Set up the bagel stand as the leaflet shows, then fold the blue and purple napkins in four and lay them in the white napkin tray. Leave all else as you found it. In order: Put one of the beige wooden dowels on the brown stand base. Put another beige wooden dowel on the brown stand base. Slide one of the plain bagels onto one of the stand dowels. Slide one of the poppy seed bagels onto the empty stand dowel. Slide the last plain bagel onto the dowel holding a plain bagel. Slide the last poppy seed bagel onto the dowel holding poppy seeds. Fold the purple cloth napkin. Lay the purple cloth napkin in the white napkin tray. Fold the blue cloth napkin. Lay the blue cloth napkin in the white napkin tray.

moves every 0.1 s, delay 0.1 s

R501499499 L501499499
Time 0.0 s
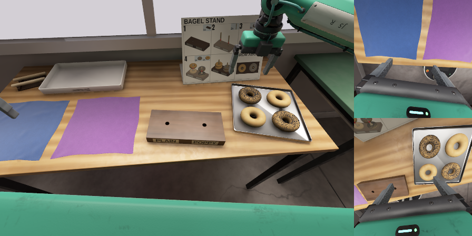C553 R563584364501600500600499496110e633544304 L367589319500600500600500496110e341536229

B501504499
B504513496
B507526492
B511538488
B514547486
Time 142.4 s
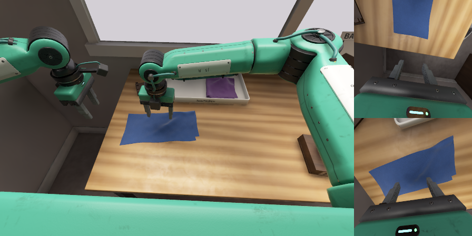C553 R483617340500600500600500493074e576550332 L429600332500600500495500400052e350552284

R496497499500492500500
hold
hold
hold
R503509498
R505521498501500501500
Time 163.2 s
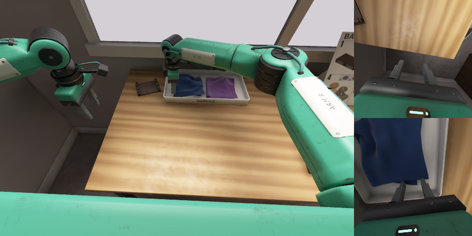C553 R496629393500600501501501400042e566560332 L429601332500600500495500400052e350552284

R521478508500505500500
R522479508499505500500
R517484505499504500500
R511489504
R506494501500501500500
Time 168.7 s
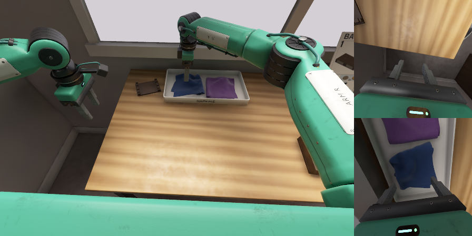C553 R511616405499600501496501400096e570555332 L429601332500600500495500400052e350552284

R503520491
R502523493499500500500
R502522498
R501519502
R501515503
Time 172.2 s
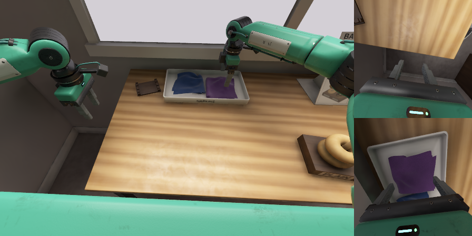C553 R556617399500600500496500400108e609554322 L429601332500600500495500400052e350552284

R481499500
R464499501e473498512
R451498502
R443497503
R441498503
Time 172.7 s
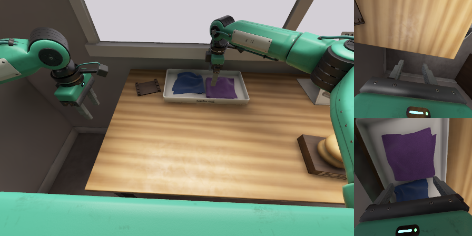C553 R535617401500600500496500400108e593553328 L429601332500600500495500400052e350552284

R442499502
R447499502
R461499501
R476498500501501501500
R490498499
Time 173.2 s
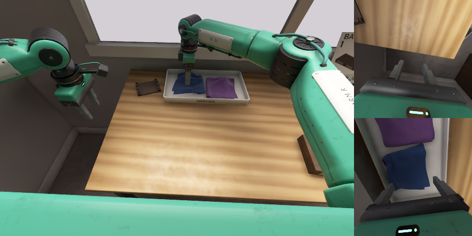C553 R511617402501600500496500400108e575555332 L429601332500600500495500400052e351552284

R498499499
hold
hold
R500505503500499500500
R499511508
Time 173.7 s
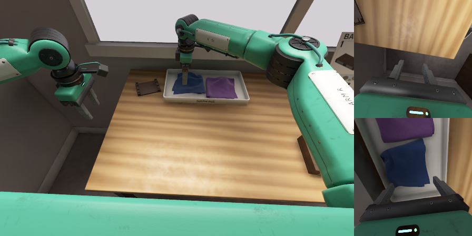C553 R509618403500600500496500400108e571555332 L429601332500600500495500400052e350552284

R498517511499500500500
R498521512
R499522507
R500519502
R501516500
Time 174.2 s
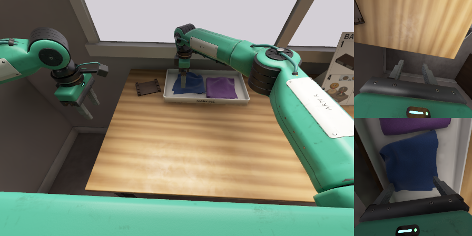C553 R508629408500600499496499400108e562563332 L429601332500600500495500400052e350552284

R501513499
R501508498
R502502499500499500500
R502495499
R503488498
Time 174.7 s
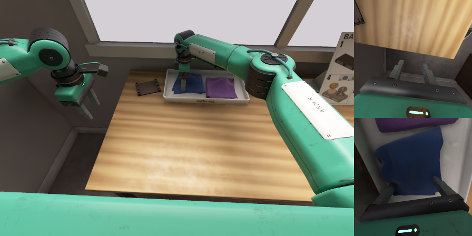C553 R508632408500600499497499400108e561565332 L429601333500600500495500400052e350552284

R509482498
R515480497
R520489497
R522502498
R516513499
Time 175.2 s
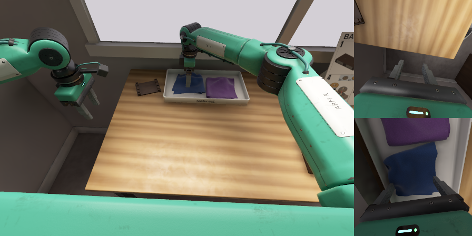C553 R515626408500600499497499400108e568560332 L429601332500600500495500400052e350552284

R507517499
R502513499
R501508498
hold
R502497498
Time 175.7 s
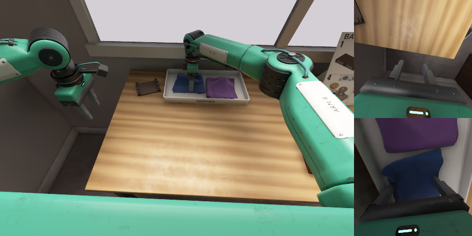C553 R518633408500600499497499400108e571564332 L429601332500600500495500400052e350552284

R501489498
R499479495
R496470488
R494466482
R495472481
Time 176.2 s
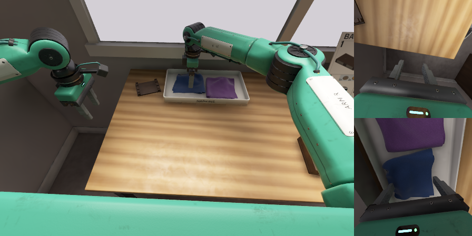C553 R516621403500600499497499400108e576557332 L429601332500600500495500400052e350552284

R496480485
R498489492
hold
hold
hold
R501493494 L501499499500500500540
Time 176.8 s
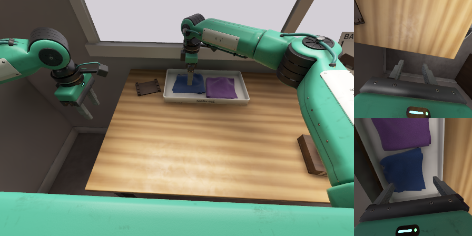C553 R515616399500600499497499400108e579554331 L429601332500600500495500400052e350552284

R500486488 L501499499500500500540
R500478479 L501499498500500500540
R500472470e518481495 L501499498500500500524
R499470463 L501498499
R498471459
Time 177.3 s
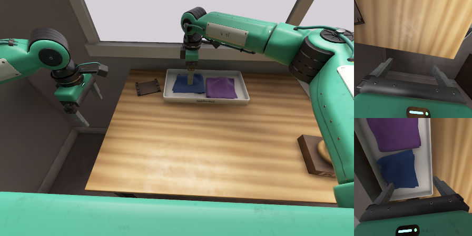C553 R514607391500600499497499400108e585548330 L429601332500600500495500400110e350552283

R499472459501500500500
R499474462
R500481472
R500488482
R500494491
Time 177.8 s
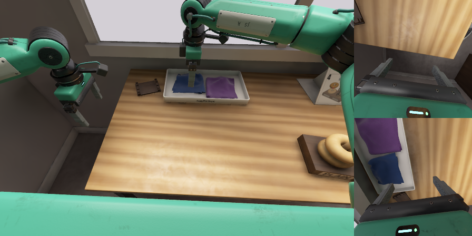C553 R513594371500600501497501400108e595539326 L429600333500600500495500400110e350552284

hold
R501499498
hold
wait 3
L502499499
hold
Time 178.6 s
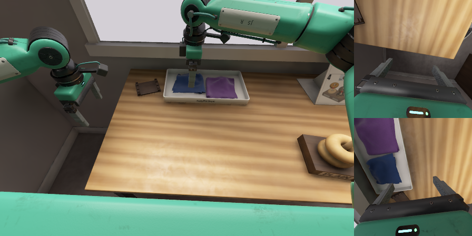C553 R513592369500600500497500400108e596538325 L429601333500600500495500400110e350552284

hold
hold
hold
hold
hold
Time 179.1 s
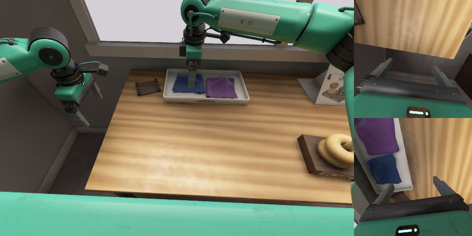C553 R513592369500600500497500400108e596538325 L429601333500600500495500400110e350552284

hold
hold
hold
hold
hold
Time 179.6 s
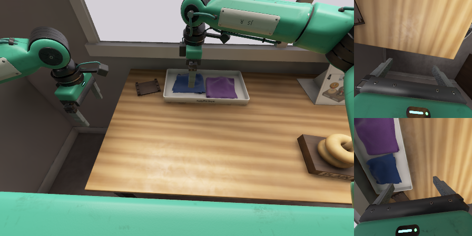C553 R513592369500600500497500400108e596538325 L429601333500600500495500400110e350552284

done
